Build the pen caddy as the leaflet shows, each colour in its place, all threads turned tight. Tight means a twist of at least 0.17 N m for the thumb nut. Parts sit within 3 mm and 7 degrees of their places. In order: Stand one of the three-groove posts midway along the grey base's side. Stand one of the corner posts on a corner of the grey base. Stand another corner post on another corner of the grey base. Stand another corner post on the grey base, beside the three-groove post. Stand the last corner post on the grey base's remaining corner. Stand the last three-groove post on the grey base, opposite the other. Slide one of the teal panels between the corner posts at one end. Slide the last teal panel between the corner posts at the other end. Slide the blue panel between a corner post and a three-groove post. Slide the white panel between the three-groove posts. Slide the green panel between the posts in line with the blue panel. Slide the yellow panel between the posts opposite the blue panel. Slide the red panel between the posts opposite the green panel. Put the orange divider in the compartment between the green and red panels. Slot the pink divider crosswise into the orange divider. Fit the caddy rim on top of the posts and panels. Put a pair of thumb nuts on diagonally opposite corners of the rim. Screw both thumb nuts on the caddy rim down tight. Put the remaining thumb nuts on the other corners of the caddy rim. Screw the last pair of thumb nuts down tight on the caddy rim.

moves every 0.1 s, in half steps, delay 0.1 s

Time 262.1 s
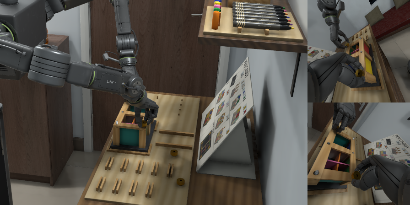C526 R500687592500600499565501576018t513524604i520555605m505554605r492534551l483533546e438612526 L483687640499600502475498597017t513475604i521448605m506444605r492467551l483467546e460596717

R496498502500546500500t501513496r500500498 L503496501497548499500t501488497i498507498m499509497r500500498l500500498
R499498503500546500500e498526495 L501496502497548499500t499489497i499506498m499507497r500499498l500499498
R496498502500562500500 L500496500498566501500t497490497m500506497
R498498501500592500500t503513496i498492498r499501499l500501499 L500496500500598500500t496491498i499506498m500505498
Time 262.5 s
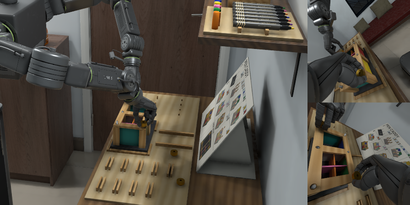C526 R500687592499600499582501557018t512524604i521555605m505555605r492534549l482533544e437614525 L484687640500600501502499600017t516476604i521447605m505445605r492466548l482467544e460605722

R498498501500620500500e524532529 L500496500498628501500t496492498r499499499l500499499e531568453
R500496500501636497500e547516556 L500496500496646502500t496492498i498506498e542546419
R498496501500630496500t502506499i499496499m500496499e556496571 L499496498495640504500t498496499i499503499m500503499
R498496501498610496500t499500500i500499500m500501500r501499500l500499500e554488575 L499496498497618503500t501500500i500501500m500501500r501501501l500501501
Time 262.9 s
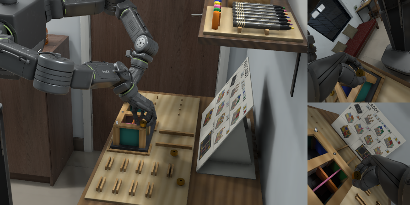C526 R500687592498600500600502496018t512524604i520555605m505555605r491535548l482534544e440619528 L484688641501600502565498576018t514476604i521446605m505444605r491465547l482465543e464616717

R498496501t499500500i500501500e533490549 Lt501501500i500499500m500499500e522498437
R498496501497512499500t500499500i500502500m500502500e511494515 L497494497498514501500t501502500i500499500
R498496501498456501500i500503500m500503500 L497494499500452500500t500502500i500498500m500498500
R497494499500408500500t501499500i500503500m500503500e464482450 L497494499500402500500t499503500i500497500m500497500e490490535
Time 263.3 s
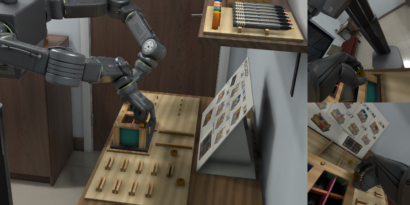C526 R500687592500600500594500465023t510521604i520557605m505556605r492534548l482533544e446617536 L484687640500600501587499549022t516478604i521444606m505443606r492466548l482466544e469617706

R496496500500378500500t501497499i500504500m500504500 L498496501500370500500t498505500i500493500m500496500r500500502l500500501
R496496500500362500500e459468453 L498496501499354498500t498504500i499495499r499499504l500500503
R496494500502374499500m500502500r500500501l500500501 L496494502497366499500t498502500r499500504e460458566
R499494498503404497500t500499501l500500503 L496494500496396500500t498501500i499500500m501499500r500501503l501501504
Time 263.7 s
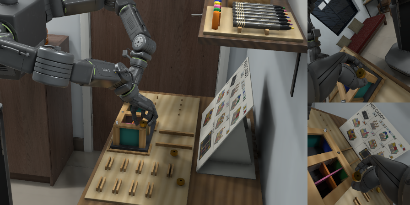C526 R499687593498600499596502529030t512518603i520561605m505561605r492534548l482533544e440614528 L484687641501600503534497594031t514482604i520439605m505439606r492466551l482467546e464611717

R502494499505434496500t501499501r499501504l501499503 L497494497494426501500r500501502l501501503
R502496499504450498500r499500504l500500504 L497496497496444500500r500500502
R502498499502456499500r500499503l500500503 L497498497498452501500l500500501e500436471
R500498500502458499500r500499502 L497498499500454500500l500500501e504422450
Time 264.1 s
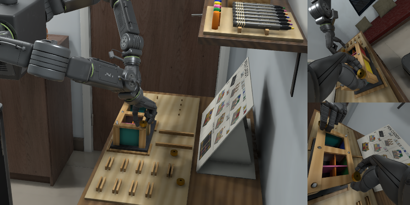C526 R500687592499600500576501565031t512517604i520561605m505561605r492534552l482533548e438609527 L484687640500600501491499600031t513483604i520439605m506438606r492467554l482468549e460604721

R497498499499458498500r500500502l500500502e499532494 L496498500500456500500r500500501e502440460
R497498499499444498500e496568486 L488500499501444502500
R497498499500426500500 L490500498499422503500
R498498501500408500500r500501501 L501498502499400498500
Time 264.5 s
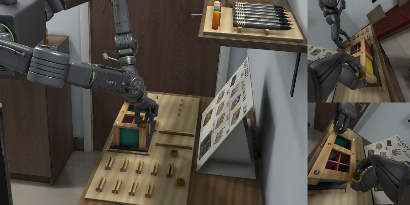C526 R500687592500600499560501580031t512517604i520561605m505561605r492533554l482533550e438613526 L483687640499600502469498595031t513483604i520439605m506438606r492467555l482468550e460595717

R497500503502388499500 L511496504498376495500
R497500503502374499500t500502500i500497500m500498500r500500501 L511494504498362495500t500498500i500502500m500503500e522576481
R496502502504382500500t500505500i500494500m500495500 L506496499498372495500t500496500i500505500m500506500
R496500502504402500500 L503498497498394495500t500496500i500505500e537528435
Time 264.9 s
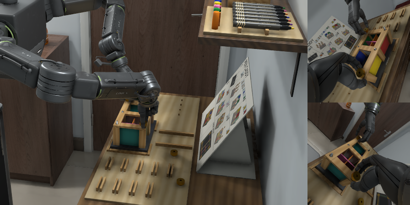C526 R500687592500600498498502600029t513518604i520560605m505560605r492534556l482533550e441625530 L484687641497600501414497551029t513482604i520440605m506440606r492467555l482468550e460612723

R496500502503436501500t500504500i500495500m500495500 L499498498500432496500t500496500i500505500m500505499
R496498502500466500500t500504500i500499500 L497498499501464497500t500496500
Rt500503499i499497499m500499499r500500499 Lt500498500
Rt501508498i499495498m500497498r500500498l501500498 Lt501492498i499504499m499505499r500499499l500499499
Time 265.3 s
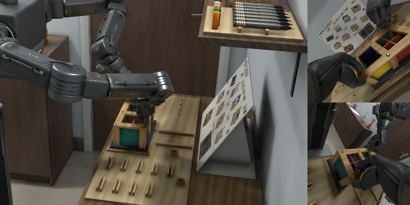C526 R500687592500600500463500593021t513522605i520556606m505555605r492534556l482533550e447629538 L484687640499600499401499515021t512479605i520445606m506445605r492467555l482468550e465615715

Rt501511497i499493498m500496498r500500497 Lt502486495i499507497m499508497r500500497l500500498
Rt501511497 Lt502484495i499508497m499508497l501500498
Rt501512497i499493499m500495499r500500498l501500498 Lt502483495i499509497m500509496r500500498l501500498
Rr500500498 Lm500509497r500500498l501500498
Rt501513496i499492498m500494498r500500498l500500498 Lr500500498l500500498
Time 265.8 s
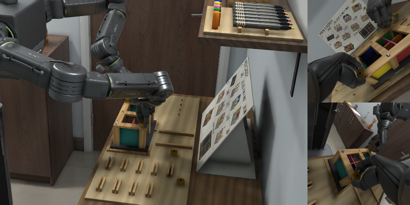C526 R500687592500600500463500593019t513523604i520555605m505554604r492533553l482533548e447629539 L484687640499600500401499514018t512477604i520446605m505446605r492467553l483467548e465615715

Rr500500498l500500498 L497498499r500500498l500500498
Rt500512497m500495498r500500498
Ri499493498r500500498l500500498 Lt502485496i499508498m500508497r500500498l500500498
Rt500511497r500501498 Li499507498l500499498
Ri499494498m500496499l500501498 Lt501486496m500507497r500499498
Rt501510497 Lt501487496
R496498500502510499500r499501499 L497500499500510500500t501488497i499506499m500506498l500499499
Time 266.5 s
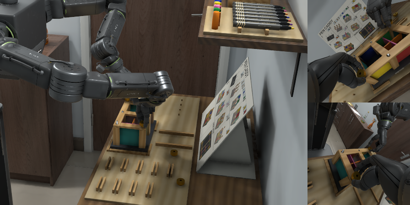C526 R500687592500600500463500593018t513523604i521554605m505554605r492534548l482533544e447629539 L484687640499600500401499514018t512477604i520446605m505447605r492466548l482466544e465615714

R496500500502530499500l500501499 L496500500500532500500r499499499e489490520
R496500500500562500500t501511497e474488457 L496500500499566498500
R497500499500596500500t501513497m499495498r500501499 L496500500500604500500t501489497l500499500
R497498499500616500500t502514496i498493498l500501500 L496500500500624500500t501491498i499505498m500505498r500499499
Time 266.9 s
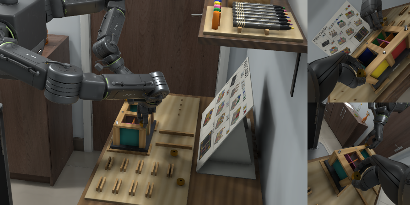C526 R500687592500600499483501598018t512523604i521554605m506554605r491535548l482535543e445628535 L484687640499600500407499536018t512477604i520446605m505446605r491465547l482465543e464614717

R497498499501618497500r500501499e458450446 L496500500498626501500t501492498e474454534
R497498499503612497500 L493500499496622502500r500499500
R496498500504596498500m500494498 L496498500496604500500t502491497i499507498m500508497e505404452
R496498500504578498500 L502496499495582498500t503488497i499509498m500512496e509436456
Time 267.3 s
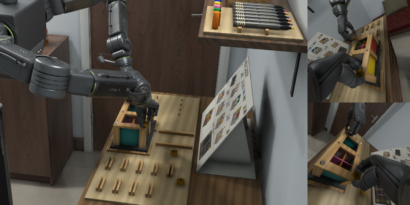C526 R500687592500600498546502589018t513524604i520555605m505554605r491536547l482535543e438620526 L483688640498600502452497588018t511476604i520446605m505443606r491464547l482465543e459606723

R496498500504562498500i499491498e497468499 L504496500496562495500t505486496m500513495
R496498502502554499500 L502496499497556497500t504485496e499562527
R496498502502552499500 L498498501497556499500m500510496e499594536
R496498502500558500500t501512497i498492498 L498498501498562501500t499486496i498506498m500507497
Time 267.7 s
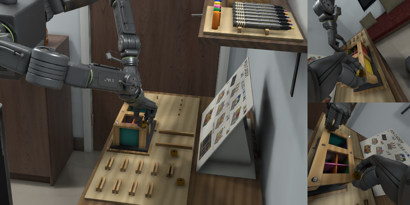C526 R500687592500600499572500569018t512524604i521555606m505554605r491536547l482535543e437614525 L484687640500600501484499599018t514477604i520447605m505447605r491464547l482465543e460602720

R496500502500582500500t502511497i498493498m500494498 L498498501500586500500t498487496m500507498
R498500501500610500500t503510498m500495498e523536522 L498498501500616500500t498489497i499505498m500506498
R500498500502630499500t503509498m500495498e538532540 L497498499498640501500
R500498500501638497500t502506499i499495499m500496499e551516565 L497498499496648502500t498493498i499505499m500505498e546534407
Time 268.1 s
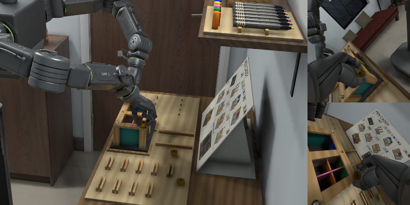C526 R499687592499600499597502525018t512524604i521555606m505555605r491536547l482535543e438616526 L484687640500600502538498593018t514476604i520446605m506446605r491464547l482465543e461615722

R498498501498622496500t500502500i500498500m500499500e555498574 L497496499496630502500t500498500i499502500m500502500
R498498501498594496500t499500499i500501500m500501500 L497496499498600501500t501500500i500499500m500499500
R498498501497540499500t499500499i500502500m500502500 L497496499500542500500t500501500i500498500
R497498499498484501500t500499500i500503500m500503500 L497498499502484499500t500501500i500498500m500498500
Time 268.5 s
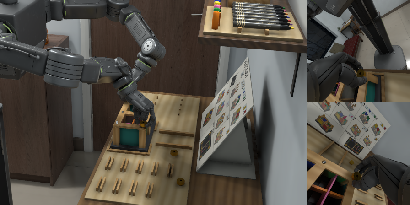C526 R500687592500600500593500463021t510522604i521555606m505555605r491536547l482535543e445618535 L484687640500600499588500548021t515478604i520445605m506445606r491464547l482465543e468620709

R496496500498430501500t501499500i500503500m500503500e472484462 L498496501502424499500t499502500i500498500m500498500e483480549
R496494500500392500500t502496500i500506500m500505500r500499501l500499501 L498496501502384499500t499505500i500495500m500494500r500501501l500501501
R496496500500370500500t502496500e455470444 L498496501500360500500t499504500r500501504l500500502e458454583
R496496500502364499500t501497500r500499505l500499503 L496496502498354501500t498502500r500501503l500501503
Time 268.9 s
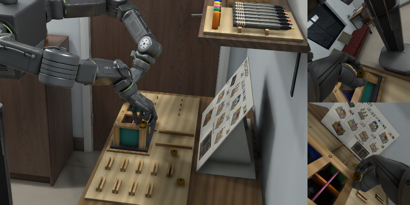C526 R500687592499600499600501500028t511519604i521560606m505560605r491535547l481535543e443616532 L484687640501600501562499579028t515482604i520441605m506440606r492465548l482465543e466618714

R497494499503388497500i499500499r500499504l501498504 L496494500496380502500r500501506l501502505
R501494497503418497500l501499505 L495494498496412500500r500501504e483436512
R502494499503442497500r500498503 L497496497496438500500r500501504l500500502
R502496499502452499500r500499503l500500503 L497498499497448499500r500500502l500500501
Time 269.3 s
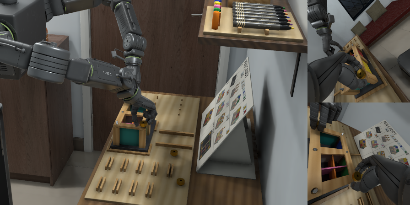C526 R499687592499600499585501553032t512517604i520561605m505561605r492534551l482533547e438611526 L484687640500600501506499600032t513483604i520439605m506438606r492466553l482467548e460608722

R500498500502456499500r500500502 L498498501500452500500l500500501
R500498500502458499500r500500501 L496498502500454500500e503424448
R498500501500450500500r500501501e498552490 L491498500501450502500
R497498499500432500500 L490500498499430503500
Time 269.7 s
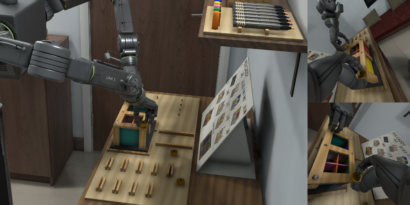C526 R500687592500600500566500576032t512517604i520561605m505562605r492533554l482533550e438610527 L484687640500600501474499597032t513483604i520439605m506438606r492466555l482467549e460595716

R498498501500414500500 L497500499500408500500
R497498503502396499500 L508496503498386496500
R497500503504378498500 L511494504499366494500
R496502502504378500500t501504500i500496500m501495500 L507496501498366495500t500495500i500506500m500506500
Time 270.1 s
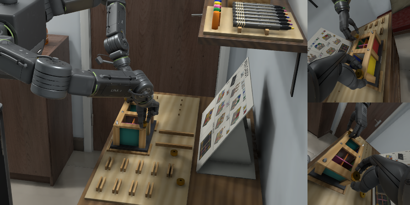C526 R500687592500600498523502597032t512517604i520561605m505562605r492534555l482533550e439621527 L483688640497600502431497572032t513483604i520439605m506438606r492466555l482467549e459608724

R496502500504392500500 L504498498498384495500e535544442
Rt500504500i500496500m500495500 Lt500495500i500506500m500506499e526514455
R496498502502488499500t500503500i500496500m500496500 L497498499500488496500t500496500m500504499
R496498502499546498500t500503500e480490470 L496500500501548497500t500495499i500503499e485478524
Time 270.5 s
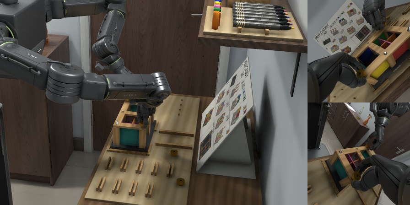C526 R500687592500600501470499596023t513521604i520557605m505556605r492534555l482533550e445628536 L484687640499600499403499523022t512479605i520445606m506444605r492466555l482467549e464617718

R496498500497592499500t500503500i500499500 L496500500502598499500t501489497i499506498m499505498r500500498l500500499
R497498499499616498500m500498499e454460437 L496500502501624502500t502483494i499508497m499508496l501500498e468448545
R497498499502620499500t502509498i499496499m499495498r500500499l501500498 L496498500498628501500t501484495r500500497
R497498499504614498500t503515496i499492498m499491496r500500497 L493498499496624502500i499510497m500510497l501500498e497392469
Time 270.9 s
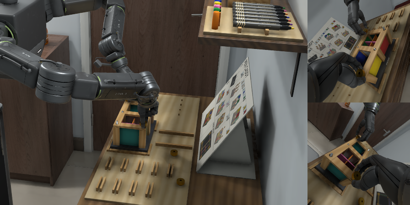C526 R500688592500600498518502598021t512522604i520556605m506556605r492534555l482533550e441625529 L484688640499600502426498568018t513475604i520445605m505445605r492466554l482467548e461612723

R496496502504592498500t503515495i499491497 L497496499496600500500r500500498l500500498e509378428
R495496502504568498500t502516495i499490497m500492497r500500498l500500498 L504494500495572498500t503486496r500500498l500500498
R492496501504552498500r500500498 L506494499496550495500t506486496i498507498m500513496r500500498l500500498e505484482
R493496503502544499500t502515496i498492498m500495499r500500498l500500498 L504496498498542495500
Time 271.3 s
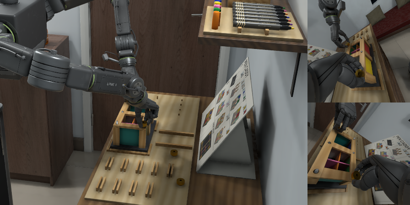C526 R500688592500600499563501578017t512524604i520555605m505552604r492534552l482533547e437615525 L483688640498600501473499596017t511476604i521448605m505445605r492466551l482467546e460596717

R495496504502540499500t503511497i498493498r500500498l501501498 L500496500499542498500t502485496i498506499m500508497r500500498l500499498
R495496504500540500500t504512497i498492498r500500498 L498496501498544501500t500486496m501506497r500500498
R497498503500540500500t505513496i499491498m500493497r500500498l500500498 L498496501498544501500t498488497i499506499m501505498r500499498
R495498502501558502500i499492498r500501498l500500498 L498496501498562501500t498489497i499505498m501504498l500499499e507566506
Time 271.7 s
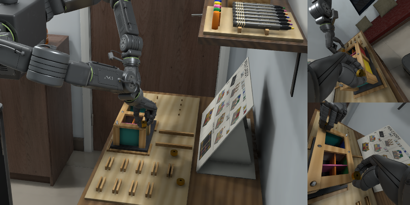C526 R500688592500600499579500561018t511524604i520555605m505553605r492534550l483534545e437612525 L484688640500600501496499600018t515477604i520447606m505446605r492466549l482466544e460604721

R495498502500588500500 L498498501500594500500t497491497
R496498502500618500500t505512497m500494498r500501499l500501499 L498498501498626501500t497492498i499504498m500504498r500499499
R499498503501636497500t504511498r500501499e545532552 L497496499498646501500e542550419
R499496503501632497500t502505499i499496499m500497499e555510567 L497496499496640502500t499496499i500502499m500502499
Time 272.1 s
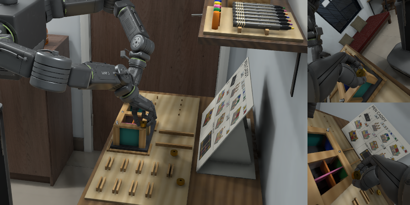C526 R500688592498600499599502516018t512524604i520556605m505554605r492535548l482534543e439616527 L484688640500600502548498588019t514477604i520446605m505445605r492465548l482465543e462615720

R497496503498612496500t499501500i500501500m500501500r500500501l500499500e554496575 L497496499496618502500t501500500i500500501m500501500r500501501
R497496503t500500499m500502500r500499501 Lt501501500i500499500m500499500
R497496503497512499500t501500499i500502500m500502500 L497496499501512502500t500501500i500499500m500498500
R498496501498456501500t501499499i500503500m500502500 L497496499502452499500t499502500i500498500m500498500
